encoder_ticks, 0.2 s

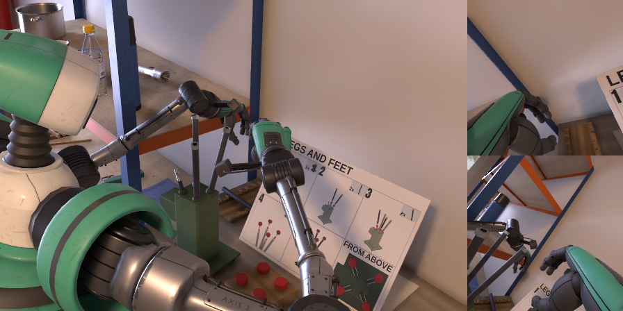R joints 67 74 -51 128 73 -18 16, 524 -100 345, 47 54 -70, 52 48 71, 44, tips 15 17 124, 24 76 125, 6 76 125, -10 40 67, -21 39 60. L joints 64 13 -30 82 10 -75 39, 726 120 231, 29 -10 -95, -95 -17 -27, 28, tips 15 -25 124, 24 -69 126, 6 -69 125, -10 -40 67, -21 -39 60. Torso joints 183. Base. Camera -284 -741 897, 66 58 -48, 66 -75 1
2815,2893,1469,3507,2883,1840,2231,44,15,17,124,24,76,125,6,76,125,-10,40,67,-21,39,60,2771,2201,1704,2978,2164,1197,2496,28,15,-25,124,24,-69,126,6,-69,125,-10,-40,67,-21,-39,60,183,0,0,2048

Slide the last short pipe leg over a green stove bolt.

2815,2893,1469,3507,2884,1840,2231,44,15,17,124,24,76,125,6,77,125,-10,41,66,-21,39,59,2756,2196,1682,2897,2217,1254,2402,28,15,-26,124,24,-68,125,6,-68,125,-10,-40,67,-21,-39,60,183,0,0,2048
